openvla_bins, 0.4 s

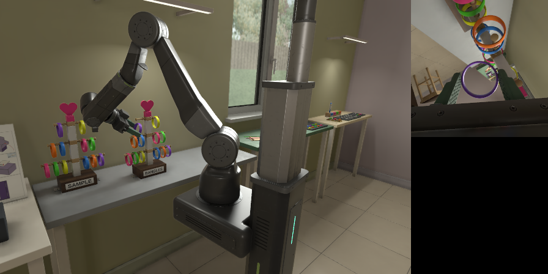R -312 -33 1101, 52 40 75, -48 -60 65, 60. Base. Camera 522, 3 -96 -27

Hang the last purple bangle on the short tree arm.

104 105 146 152 132 94 128 128 128 128
